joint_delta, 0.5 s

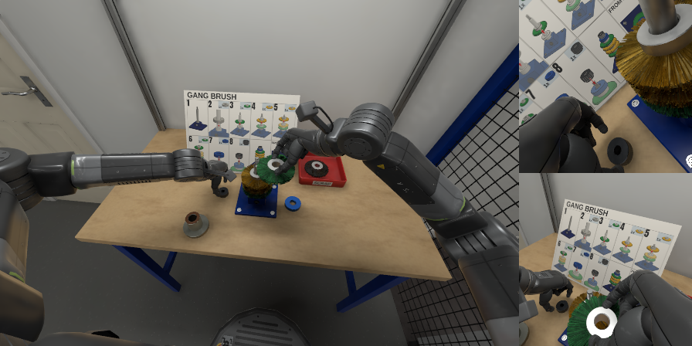R joints 61 29 -49 117 -123 79 -112, 440 13 232, -13 53 -84, 97 23 -1, 23, tips 15 20 124, 15 72 125, 6 45 62, -10 43 56, -22 42 51. L joints 84 52 -103 111 43 -55 69, 491 197 49, 0 0 -100, -99 14 0, 30, tips 15 -15 124, 15 -78 125, 7 -44 74, -10 -40 66, -21 -39 59. Torso joints 333. Base. Head 7 46. Camera 80 11 575, 68 9 -73, 13 -99 0

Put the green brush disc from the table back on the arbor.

R555401466358484469460485t504523494i503477493m500500500r500500500l501499501 L500501500502499499501501t500500500i500500500m500500500r500500500l500500500 B500500500
